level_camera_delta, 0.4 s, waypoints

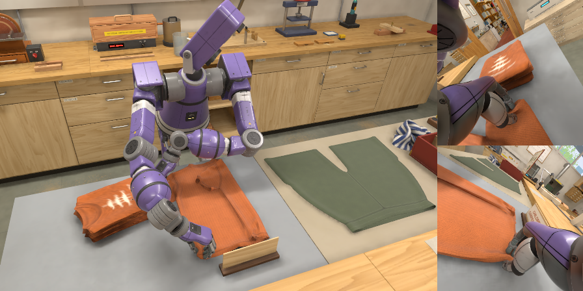R -36 905 665, 2 100 0, 100 -2 7, 15, tips 15 32 124, 21 62 125, 4 61 125, -12 61 121. L -215 905 945, -1 100 0, 65 1 76, 10, tips 15 -34 124, 21 -59 125, 4 -61 125, -13 -59 122. Base. Camera 1721, 1 58 81, 100 -2 0

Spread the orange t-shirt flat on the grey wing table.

R506503500499501501489t500506500i501494501m500494501r500492500 L504503505501500499490t500492500i500509500m500507500r500508500 B500500500
